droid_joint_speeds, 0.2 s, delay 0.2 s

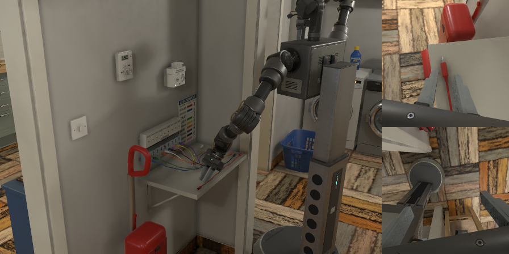R joints -8 142 63 134 -65 64 164, 280 -251 666, 0 0 -100, 34 -94 0, 110. L joints -24 58 -21 101 -21 -74 147, 230 611 46, 5 63 -77, 100 -10 -1, 25. Torso joints 930. Base. Camera -1035 1894 966, 69 -65 -34, -69 -73 0

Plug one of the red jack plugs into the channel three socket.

[-0.02, 0.02, -0.01, -0.02, 0.00, -0.01, -0.01, 0.00, -0.01, -0.04, 0.08, -0.02, -0.07, 0.01, -0.01, 0.78, 0.000, 0.000, 0.000, 0.00]
